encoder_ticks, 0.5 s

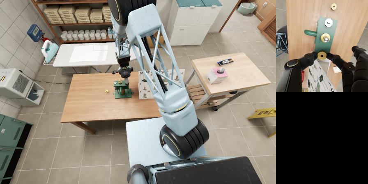R joints -26 43 -6 115 10 23 9, 608 207 1037, 0 0 -100, 100 5 0, 25, tips 0 -26 176, 30 101 173, 0 23 177, -30 101 173. Torso joints 748. Base. Camera 6 194 1882, 49 -7 -87, -15 -99 0
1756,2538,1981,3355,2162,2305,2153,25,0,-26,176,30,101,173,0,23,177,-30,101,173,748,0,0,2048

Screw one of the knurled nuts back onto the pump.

1724,2539,1941,3357,2232,2307,2265,29,0,-28,176,30,104,171,0,24,177,-30,104,171,747,0,0,2048
